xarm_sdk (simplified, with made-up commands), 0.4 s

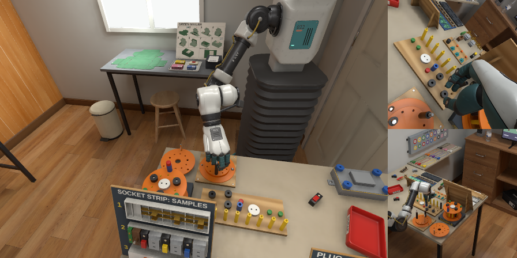R 507 -341 151, 0 1 -100, 96 27 0, 17, tips 15 31 125, 24 63 126, 6 63 126, -10 41 65, -21 39 59. Base. Camera 954 -385 685, -76 -7 -65, -6 100 -4
arm.set_servo_cartesian([506.5, -340.5, 150.9, -180.0, -0.8, 105.4])
arm.set_gripper_position(153)
arm.move_thumb(14.8, 30.8, 124.8)
arm.move_index(23.8, 62.6, 125.7)
arm.move_middle(6.3, 63.5, 125.9)
arm.move_ring(-9.9, 41.2, 65.0)
arm.move_little(-21.4, 39.5, 58.8)
base.move(0.0, 0.0, 0.0)

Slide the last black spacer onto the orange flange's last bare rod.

arm.set_servo_cartesian([574.5, -371.4, 128.3, -180.1, -0.3, 88.8])
arm.set_gripper_position(155)
arm.move_thumb(14.8, 30.9, 124.8)
arm.move_index(23.9, 62.2, 125.9)
arm.move_middle(6.3, 63.6, 125.9)
arm.move_ring(-9.9, 40.4, 65.4)
arm.move_little(-21.0, 39.6, 58.7)
base.move(0.1, 0.1, 0.0)
